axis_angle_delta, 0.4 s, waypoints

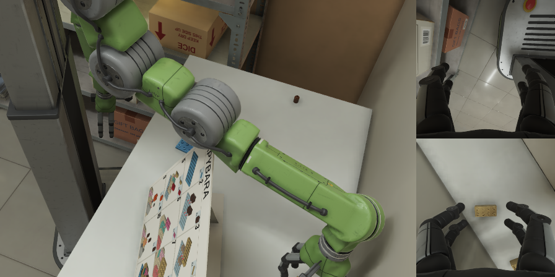R 463 -522 892, -11 -8 -99, -64 77 1, 74, tips 18 -45 146, 18 45 146, -18 45 146, -18 -45 146. L -25 260 525, -8 13 -99, 0 -99 -13, 126, tips 18 74 147, 18 -74 147, -18 -74 147, -18 74 147. Base. Camera 172 -843 1815, 10 61 -79, 99 -8 6

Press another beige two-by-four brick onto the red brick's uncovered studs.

right position: -0.1 0.0 -4.5; rotation: -0.96 0.25 -0.10 0.4; gripper: 7.4; thumb: 0.0 0.0 0.0; index: 0.0 0.0 0.0; middle: 0.0 0.0 0.0; ring: 0.0 0.0 0.0
left position: 0.0 0.0 0.0
base: 0.0 0.0 0.0
